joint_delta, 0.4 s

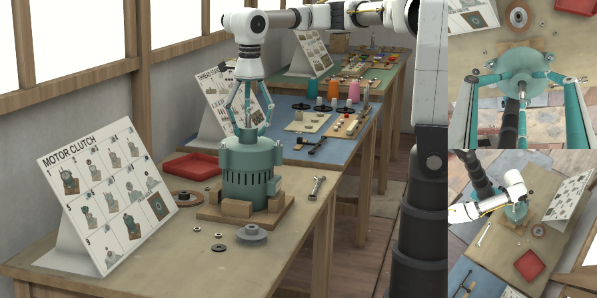R joints 80 53 -82 104 -97 91 2, 479 -196 235, 0 0 -100, -66 -75 0, 52, tips 0 -33 199, 28 16 199, -28 17 199. Torso joints 404. Base. Camera 59 1417 696, 28 -91 -29, -96 -29 1

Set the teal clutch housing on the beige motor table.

R501500500500500500500478t500530491i464479486m538478486 B500500500
